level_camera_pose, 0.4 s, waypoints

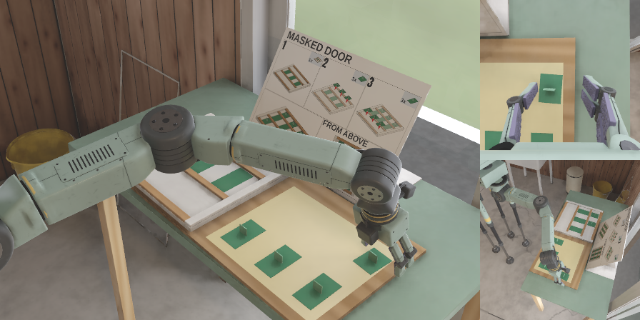R 271 804 829, 23 94 26, 66 5 -75, 78. Camera 854, 0 58 82, 100 1 0
R568701457523594526566505425078

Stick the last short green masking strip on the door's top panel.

R567706458
